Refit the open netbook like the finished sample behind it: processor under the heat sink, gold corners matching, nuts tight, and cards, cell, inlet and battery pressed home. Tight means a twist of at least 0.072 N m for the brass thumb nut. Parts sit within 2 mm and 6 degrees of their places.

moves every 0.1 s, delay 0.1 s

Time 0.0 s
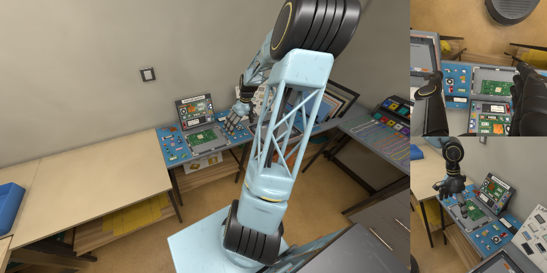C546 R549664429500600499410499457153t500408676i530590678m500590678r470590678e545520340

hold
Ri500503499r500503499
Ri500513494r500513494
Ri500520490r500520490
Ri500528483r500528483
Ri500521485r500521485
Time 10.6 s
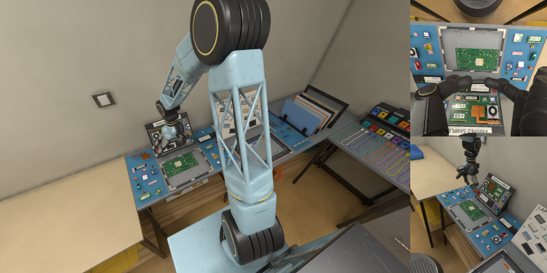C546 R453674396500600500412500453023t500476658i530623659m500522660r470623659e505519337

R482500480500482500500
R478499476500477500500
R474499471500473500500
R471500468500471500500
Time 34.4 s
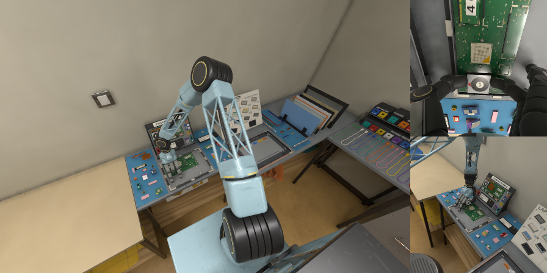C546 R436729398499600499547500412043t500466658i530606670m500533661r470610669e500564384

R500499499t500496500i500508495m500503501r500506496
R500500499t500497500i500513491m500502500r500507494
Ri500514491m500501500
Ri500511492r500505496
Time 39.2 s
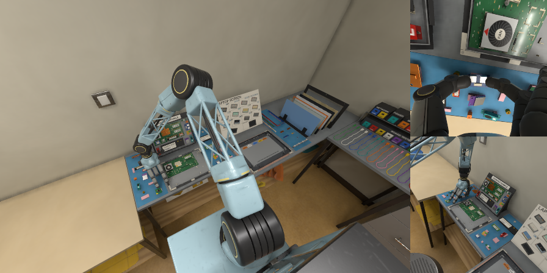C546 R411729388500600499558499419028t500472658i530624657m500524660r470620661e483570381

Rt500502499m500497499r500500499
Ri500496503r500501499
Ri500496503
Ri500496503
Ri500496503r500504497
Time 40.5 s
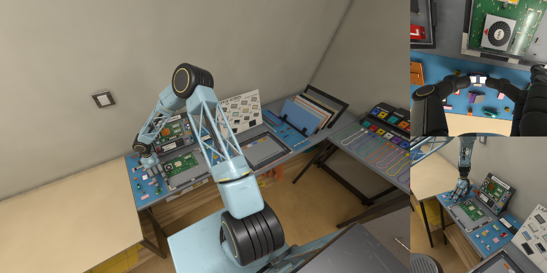C546 R411727388500600499558499419028t500472658i530613666m500523660r470618663e484568380

R523492509499501500500
R532498513499502500500
R541500518499502500500e532495507
R546499519499502499500e535495507
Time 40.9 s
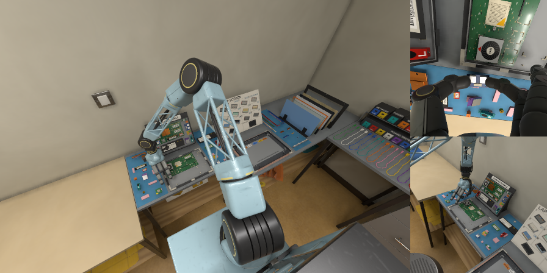C546 R420724392500600499557499418028t500472658i530613666m500523660r470618663e492564381

R548500519499503499500e535495506
R547500520e535495505
R547500520500502499500e535495504
R548500520500503499500e535496502
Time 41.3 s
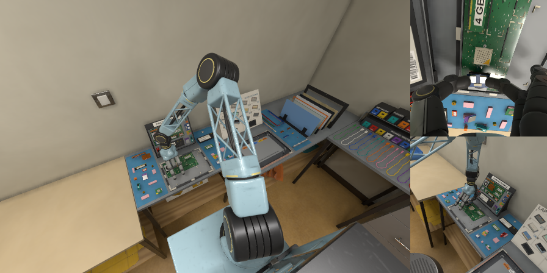C546 R441723401501600498555498416028t500472658i530613666m500523660r470618663e508562384

R548500520499503500500e535497501
R548500520499503500500e536497501
R548500520500503499500e535498501
R547500519500503499500e534500500
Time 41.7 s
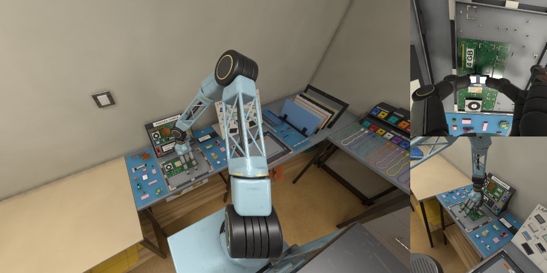C546 R462723409500600497551497414028t500472658i530613666m500523660r470618663e524560384

R544500518e532500498
R540501517499502499500
R532504513
R524507510500501500500
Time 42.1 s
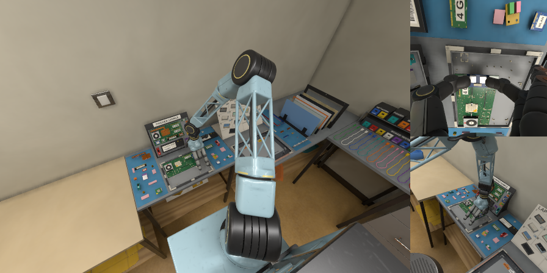C546 R481723417501600496548496412028t500472658i530613666m500523660r470618663e538560384

R513509506501501500500
R505510502
R501507500
hold
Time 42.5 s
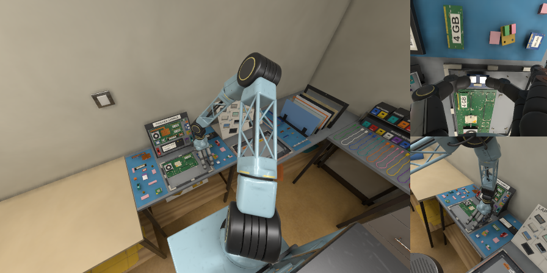C546 R487727420501600496547496412028t500472658i530613666m500523660r470618663e542563385

hold
hold
hold
R499500500
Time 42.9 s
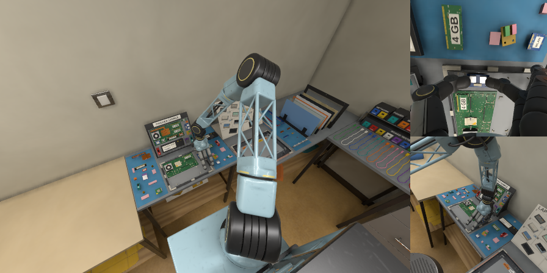C546 R488728420501600497546496412028t500472658i530613666m500523660r470618663e542563385

hold
R498500500
hold
hold
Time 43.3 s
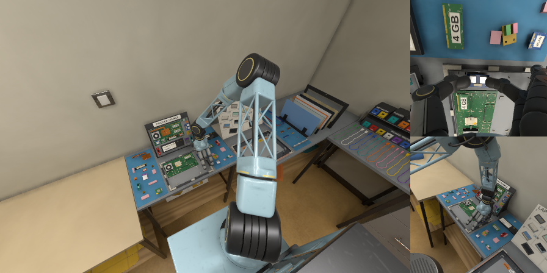C546 R487728420501600497546496412028t500472658i530613666m500523660r470618663e541563385

hold
R501502499
R502503499500500501500
R501504500
R501504500501500501500
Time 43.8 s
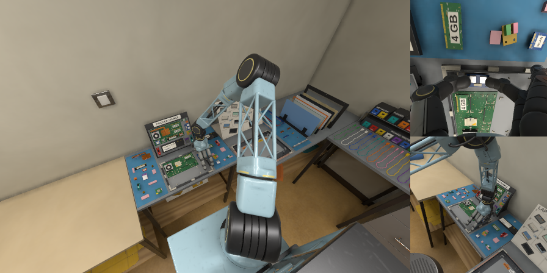C546 R488729420501600497546497411028t500472658i530613666m500523660r470618663e542564385

R500504500
R500503500
hold
R501500500
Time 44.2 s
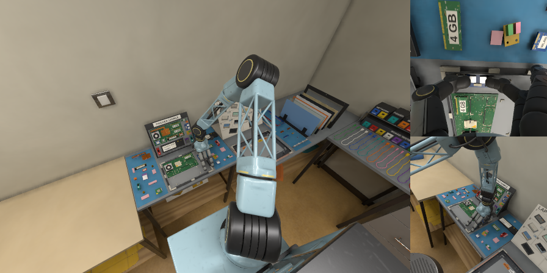C546 R488731420500600497547498412028t500472658i530613666m500523660r470618663e541564386

hold
hold
R500500500
hold
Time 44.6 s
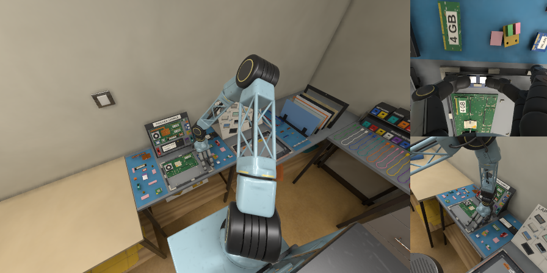C546 R488731420500600497547498411028t500472658i530613666m500523660r470618663e541564386

Rt500501500m500499500
Rt500501500m500499500
R499499500t500499500m500501500
hold
Rt500498500m500502500
Ri500505496m500503500r500503498
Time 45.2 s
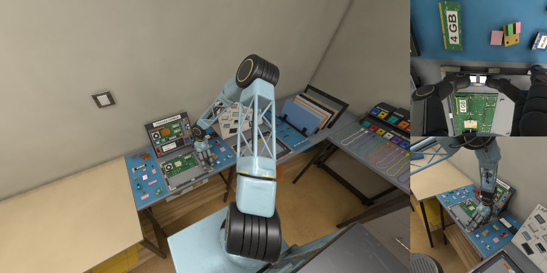C546 R488730420500600498546498411030t500471658i530613666m500524660r470618663e541564386

Rt500499500i500508494r500504496
Ri500509493r500505495
Ri500506495
Ri500503497r500503497
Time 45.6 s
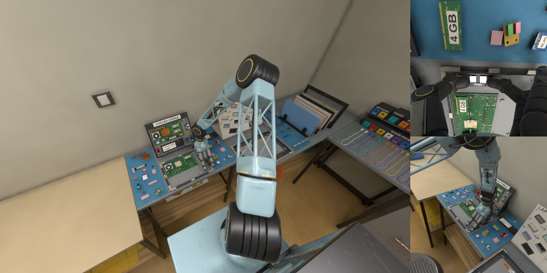C546 R488730420500600498546498411033t500470658i530622660m500527660r470618662e541564386

R500499500i500502498r500506495
R500497500r500507494
R500496500t500501500r500508493
R500497499i500501499r500503497
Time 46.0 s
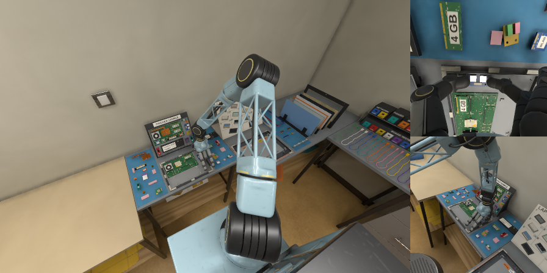C546 R488730420500600498546498411033t500470658i530624658m500527660r470623659e541564386

R500498499r500501499
R500499500
hold
hold
hold
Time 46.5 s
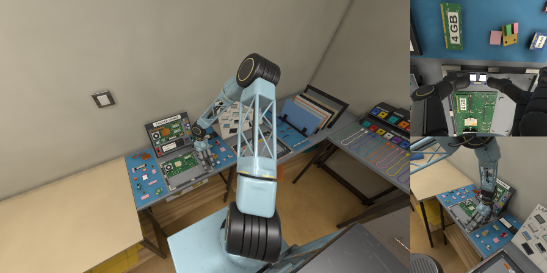C546 R488729420500600498546498411033t500471658i530625657m500527660r470625657e542563385

hold
R501500500
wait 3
R503496503t500501500m500499500
R506493507
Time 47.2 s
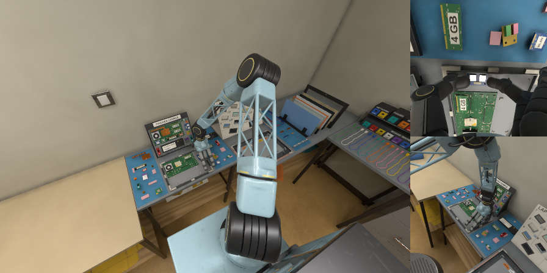C546 R488729420500600497547498412033t500471658i530625657m500527660r470625657e542563385

R511494515501500500500
R515498522502500501500
R520500528503500502500
R523500531503500501500
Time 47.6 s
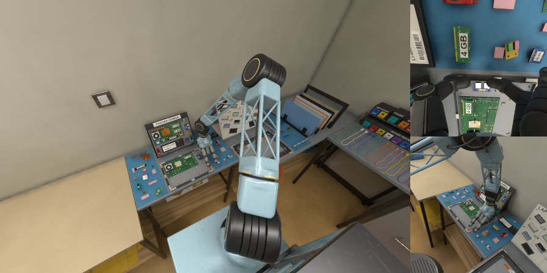C546 R494727428499600499546500411031t500472658i530625657m500526660r470625657e546564385

R520500528503500501500
R516500523
R512500517502500501500
R508500511
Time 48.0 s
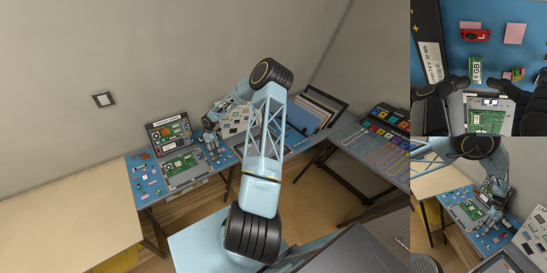C546 R502727439498600502547503412031t500472658i530625657m500526660r470625657e554567385

R504500505
hold
hold
hold
hold
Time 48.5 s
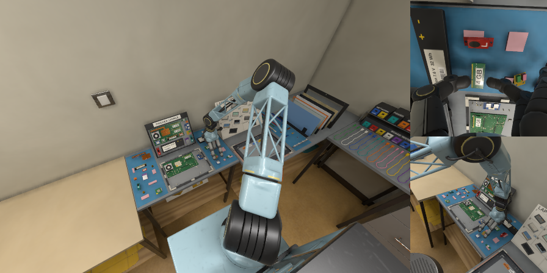C546 R503727441497600504547504412031t500472658i530625657m500526660r470625657e556568385

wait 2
R499499500
hold
R499500500
hold
R500501500
R500504500
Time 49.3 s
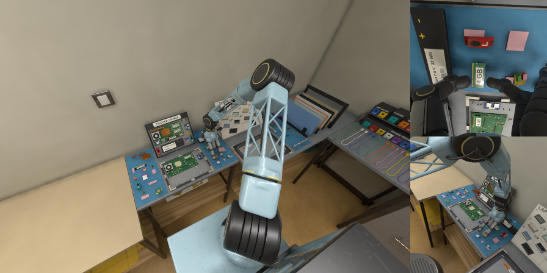C546 R503727441497600504547505412031t500472658i530625657m500526660r470625657e555568385

R500508500
R500509500
R500507500
R500504500
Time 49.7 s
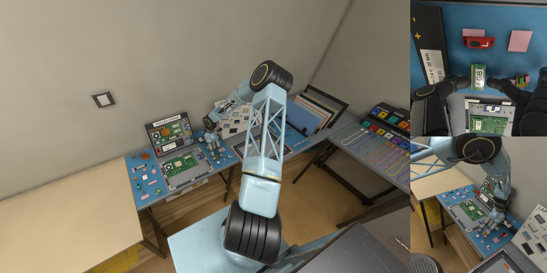C546 R503730441497600503547504412031t500472658i530625657m500526660r470625657e555570386

hold
hold
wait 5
Rt500503500m500496500
Rt500504500m500495500
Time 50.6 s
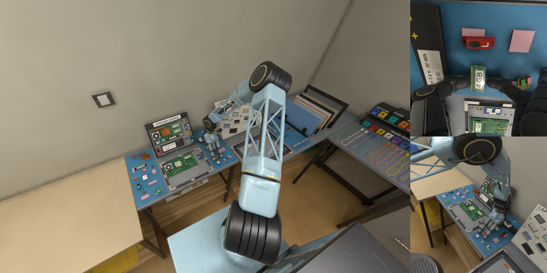C546 R503731441497600504547505412031t500472658i530625657m500526660r470625657e555570387

Rt500504500m500495500
Rt500504500m500495500
Rm500495500
Rt500499499i500498502m500498499r500498502
Ri500495504r500496503
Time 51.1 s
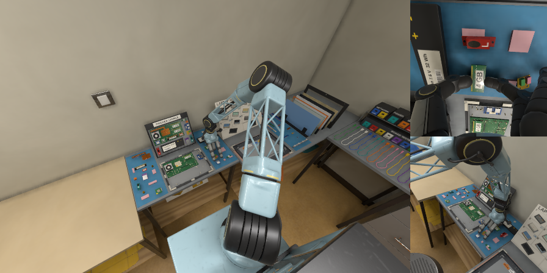C546 R503731441497600504547505412023t500475659i530625657m500521661r470625657e555570387

Rt500500498i500494505r500496503
Rt500503499i500494505m500498499r500496503
Rr500495504
Ri500497503
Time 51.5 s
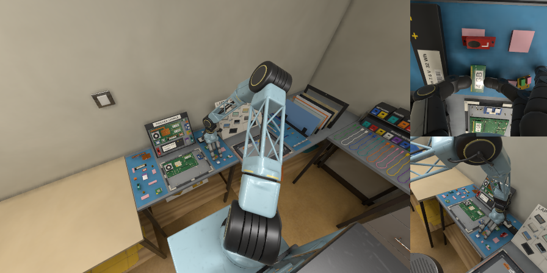C546 R503731441497600504547505412023t500474658i530619662m500520660r470620661e555570387

hold
Rt500502499i500498501
R500499500i500502499
R500498501
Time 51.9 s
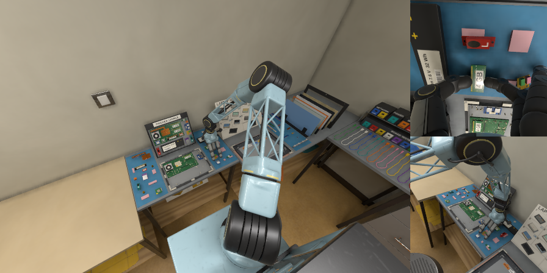C546 R503731441497600503547504412022t500475658i530617663m500520660r470617663e555571387

R500495500i500498501
R500492500
R498489498
R495486494
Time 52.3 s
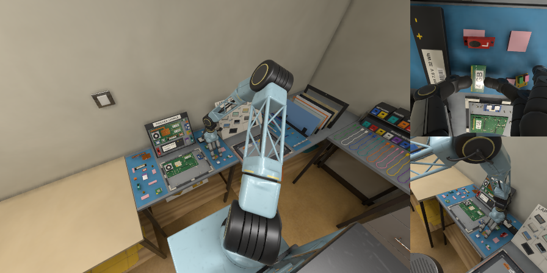C546 R503728441497600504547505412022t500475658i530615664m500520660r470616664e555569386

R487487488
R479493481
R471499474499500499500
R467500470
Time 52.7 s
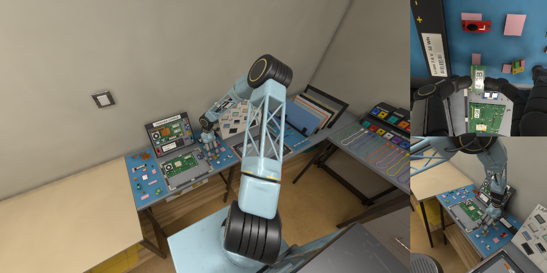C546 R496724435497600504547505412022t500475658i530615664m500520660r470616664e551564384

R465500467498500499500
R464500466
R464500468e472493499
R467500470499500500500e474495499
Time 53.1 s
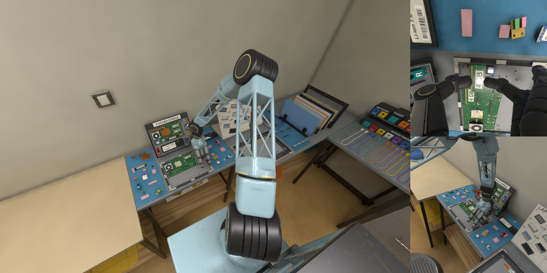C546 R480724420498600502547502412022t500475658i530615664m500520660r470616664e538559383

R472502474498500500500e476497499
R478506480e478501501
R486509487e484503502
R494510494e491507504
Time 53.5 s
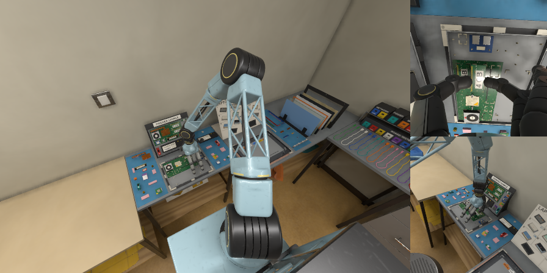C546 R470726410499600500546501411022t500475658i530615664m500520660r470616664e527558383

R498508498e497506504
Re499503502
hold
hold
R500502500500499499500
